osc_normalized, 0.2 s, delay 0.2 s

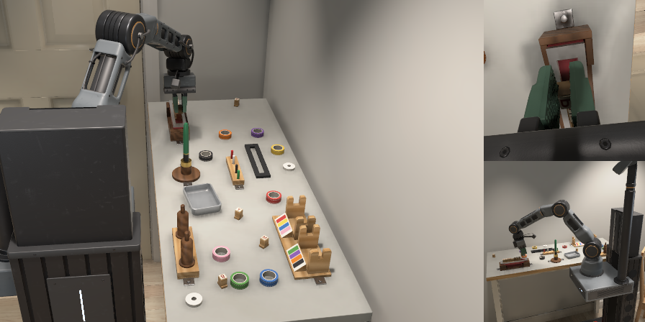R 466 -248 952, -21 -1 -98, -4 100 0, 14. Base. Camera -1121 -160 1729, 84 -15 -52, -15 -99 5

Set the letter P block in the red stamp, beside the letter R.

[0.000, 0.000, 0.000, 0.000, 0.000, 0.000, 1.00, 0.000, 0.000, 0.000]
